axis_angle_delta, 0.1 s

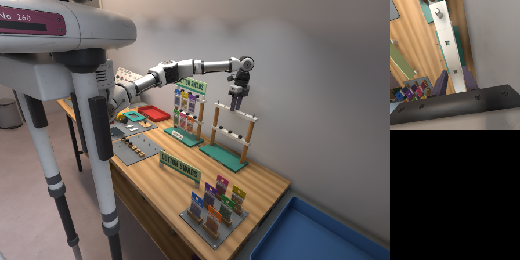R 772 -353 1082, 0 3 -100, 95 -32 -1, 35. Base. Camera -168 -572 1404, 81 37 -45, 46 -88 10

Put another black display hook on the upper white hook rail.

position: -1.8 4.4 1.1; rotation: -0.07 0.00 -1.00 4.9; gripper: 3.2
base: 0.0 0.0 0.0
